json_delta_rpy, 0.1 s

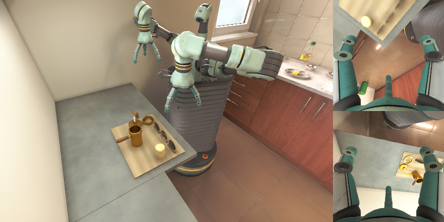R 385 16 333, -1 1 -100, 0 100 1, 142, tips 0 -82 147, 71 41 147, -71 41 147. L 293 438 276, 0 1 -100, 0 -100 -1, 142, tips 0 82 147, 71 -41 147, -71 -41 147. Base. Camera 486 974 668, -19 -77 -61, -97 23 2

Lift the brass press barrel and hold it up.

{"right": {"position": {"x": -0.3, "y": 2.4, "z": 0.1}, "rotation": {"roll": -0.2, "pitch": 0.0, "yaw": 0.0}}, "left": {"position": {"x": -0.3, "y": 2.3, "z": -0.9}, "rotation": {"roll": -0.2, "pitch": 0.0, "yaw": 0.0}}, "base": {"forward": -2.6, "left": 20.1, "turn_left": 2.2}}
